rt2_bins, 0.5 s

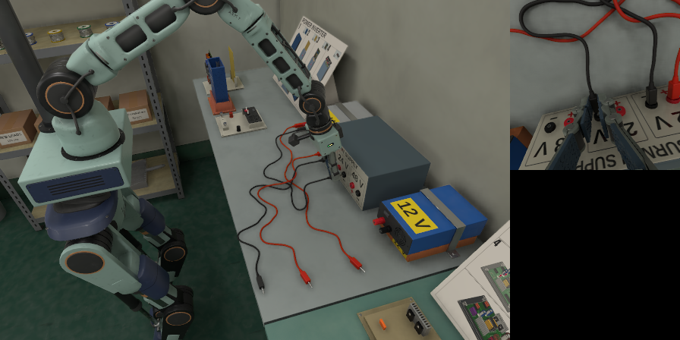R 660 -56 61, 29 0 -96, -1 100 0, 12. Base. Camera 267 -780 731, 16 76 -63, 96 -25 -7

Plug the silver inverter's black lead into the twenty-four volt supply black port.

0 146 128 127 128 121 128 255 128 128 128
